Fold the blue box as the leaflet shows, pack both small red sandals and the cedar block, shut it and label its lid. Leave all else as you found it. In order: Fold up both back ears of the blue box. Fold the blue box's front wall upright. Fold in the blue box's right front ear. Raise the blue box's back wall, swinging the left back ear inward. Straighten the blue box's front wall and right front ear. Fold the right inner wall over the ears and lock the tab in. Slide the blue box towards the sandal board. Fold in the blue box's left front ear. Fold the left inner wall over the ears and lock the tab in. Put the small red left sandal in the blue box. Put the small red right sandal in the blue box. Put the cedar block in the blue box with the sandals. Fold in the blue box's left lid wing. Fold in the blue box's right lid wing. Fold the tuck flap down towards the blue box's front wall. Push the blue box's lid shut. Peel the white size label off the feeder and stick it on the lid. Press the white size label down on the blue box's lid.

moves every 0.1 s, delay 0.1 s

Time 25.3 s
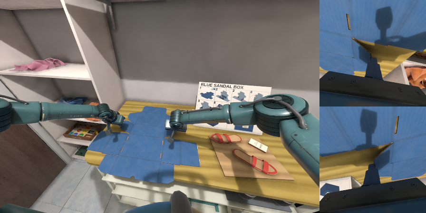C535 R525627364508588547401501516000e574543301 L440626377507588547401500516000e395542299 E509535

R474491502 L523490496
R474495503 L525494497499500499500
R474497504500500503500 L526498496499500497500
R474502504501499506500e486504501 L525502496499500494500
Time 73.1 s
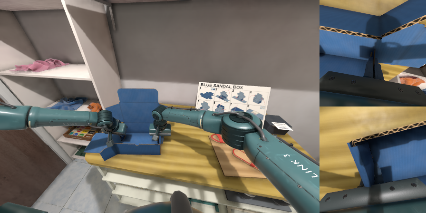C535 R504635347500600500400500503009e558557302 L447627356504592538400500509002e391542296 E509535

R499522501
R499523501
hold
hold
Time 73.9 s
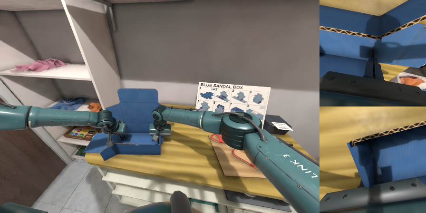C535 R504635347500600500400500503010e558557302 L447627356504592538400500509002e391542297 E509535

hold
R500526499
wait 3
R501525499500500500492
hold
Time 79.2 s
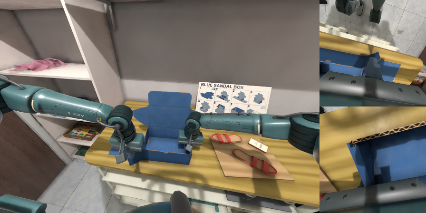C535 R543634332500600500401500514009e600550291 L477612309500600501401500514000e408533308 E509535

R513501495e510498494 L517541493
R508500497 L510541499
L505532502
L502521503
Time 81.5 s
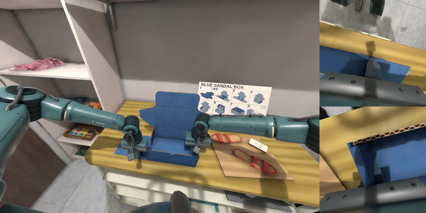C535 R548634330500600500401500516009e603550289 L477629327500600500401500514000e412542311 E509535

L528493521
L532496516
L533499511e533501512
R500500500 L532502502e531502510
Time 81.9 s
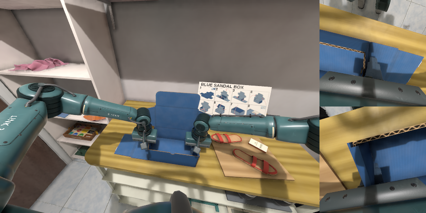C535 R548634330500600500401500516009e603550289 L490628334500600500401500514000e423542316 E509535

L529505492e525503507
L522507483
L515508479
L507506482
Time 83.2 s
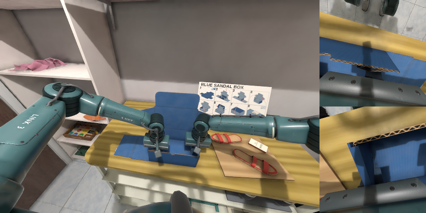C535 R548634330500600500401500515009e603550289 L500627327500600500401500514000e431541318 E509535

L490459518
L484460517
L475468517
L466478516e473488489
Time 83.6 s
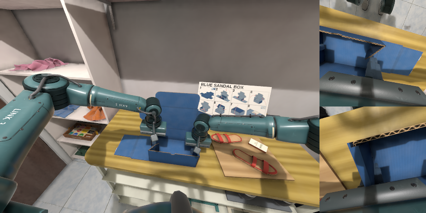C535 R548634330500600500401500515009e603550289 L495611334500600501401500514000e423534315 E509535

L458491515e467494486
L453499514e465499484
L451508511
L451512509
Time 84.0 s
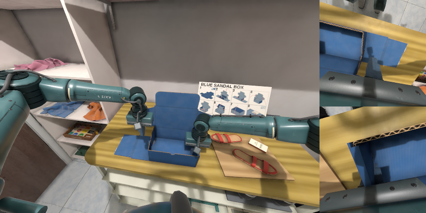C535 R548634330500600500401500515009e603550289 L477607340500600501401500514000e409533309 E509535

L452516507
L452516507
L453518506
L455520506
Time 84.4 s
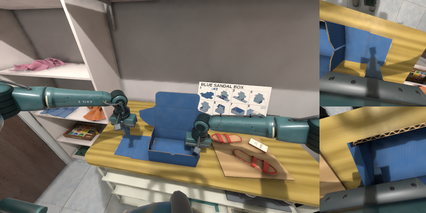C535 R548634330500600500401500515009e603550289 L457614343500600500401500514000e397537300 E509535

L460526505e485508487
L467532505
L478533503
L486531501
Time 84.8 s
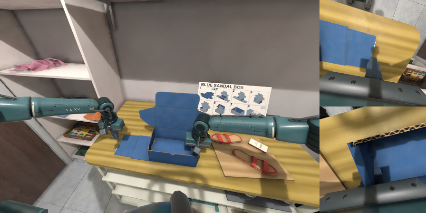C535 R548634330500600500401500515009e603550289 L441626346500600500401500514000e392542297 E509535

L494522501
L498513501
L500506500500500500500
hold
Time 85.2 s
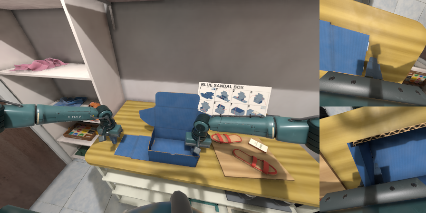C535 R548634330500600500401500515009e603550289 L439634346500600501401500514000e393544297 E509535

hold
hold
L501501501
L501502501
L501505501
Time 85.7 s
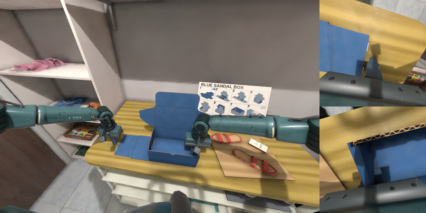C535 R548634330500600500401500515009e603550289 L439634346500600500401500514000e393545297 E509535

L501506501
L501506501
L501504500
L500502500
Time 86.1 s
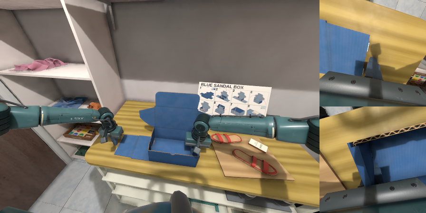C535 R548634330500600500401500515009e603550289 L439636347500600500401500514000e394546298 E509535

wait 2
L502502500
L504502499
L507502499
L510501498
L510501498
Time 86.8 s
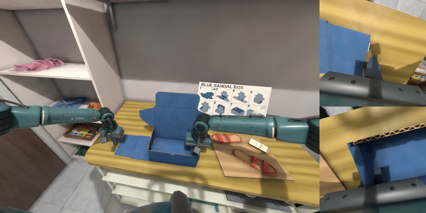C535 R548634330500600500401500515009e603550289 L441636346500600500401500514000e395546299 E509535

L507501499
hold
hold
L502498499
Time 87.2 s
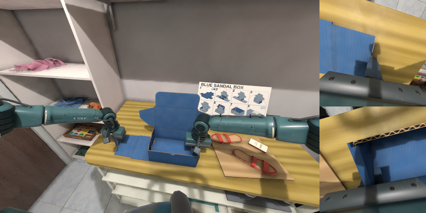C535 R548634330500600500401500515009e603550289 L443636346500600500401500514000e395546300 E509535

L503494499
L504488500
L506483500
L508480499
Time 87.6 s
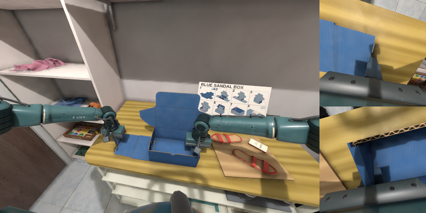C535 R549634330501600500401501515009e603550289 L444632346499600500401499514000e395544299 E509535

L510478499
L512478498
L514480498e504489503
L515483498
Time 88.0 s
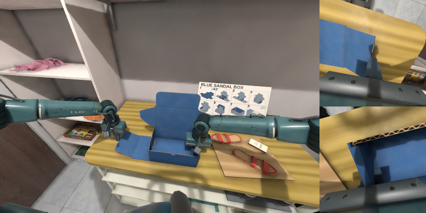C535 R549634330501600500401501515009e603550289 L447624345499600500401499514000e395540299 E509535

L516485498
R497500500500500501500 L514489498
L510494498
L506498499
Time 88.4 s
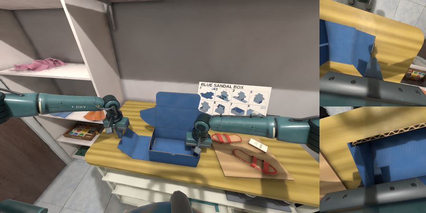C535 R549634330501600500401501515009e603550289 L451618345499600500401499514000e396538300 E509535

hold
hold
hold
L497502500
L491504501
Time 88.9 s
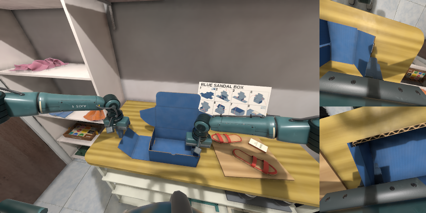C535 R549634330501600500401501515009e603550289 L452618345499600500401499514000e396538300 E509535

L482510502
L477517503
L478525503
L483531503
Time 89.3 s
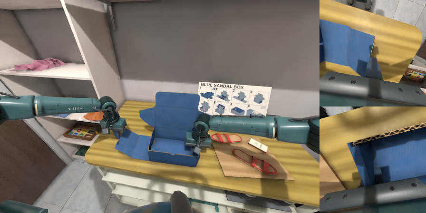C535 R548634330500600500401500515009e603550289 L444623346500600500401500514000e393541297 E509535

L490529502
L495524501500501500500
L499514500
hold
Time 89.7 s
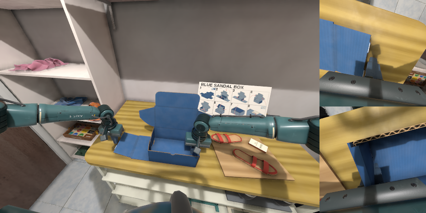C535 R548634330500600500401500515009e603550289 L441634346500600500401500515000e394545298 E509535

L502500500
L504499499
L508495499
L510489499
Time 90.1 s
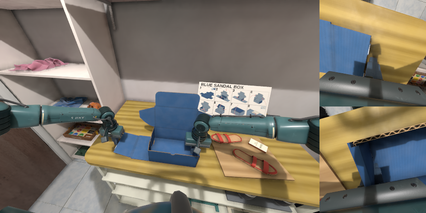C535 R548634330500600500401500515009e603550289 L442635346500600500401500515000e395545299 E509535

L511482499
Re500501500 L512478498e502488502
L515477498
L519478497
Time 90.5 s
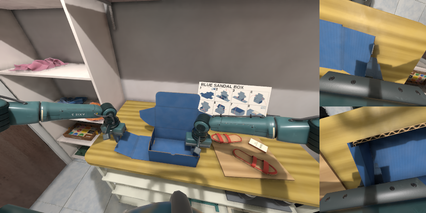C535 R548634330500600500401500515009e603550289 L446627345500600500401500515000e395541299 E509535

L523484496
L526491496
L529497495
L530499495499500499500
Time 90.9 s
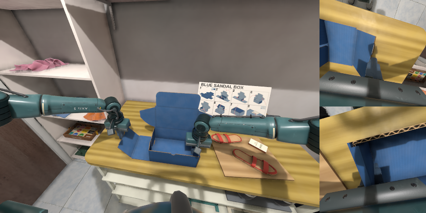C535 R549634330500600500401500515009e603550289 L455621344500600500401500515000e399539303 E509535

L526489496499500497500
L523480496499500494510
L522475497499500491508
L522474497498500488530
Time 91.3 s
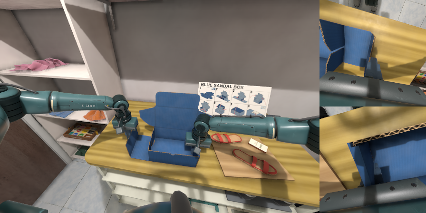C535 R548634330500600500401500515009e603550289 L465615342505600499401505515005e402538304 E509535

L526479497498500486500
L530487496498500485540e500501500
L533498495498500486540e502504502
L534505495498500487540
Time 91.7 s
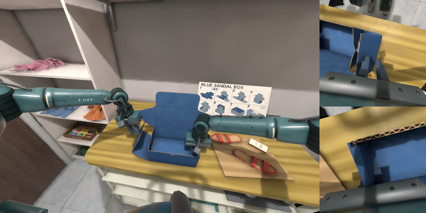C535 R548634330500600500401500515009e603550289 L477608341525597496404525514029e401538304 E509535

L534510495499500490540
L530511495499500493540
L523509497500500497540
L514507498500500499540
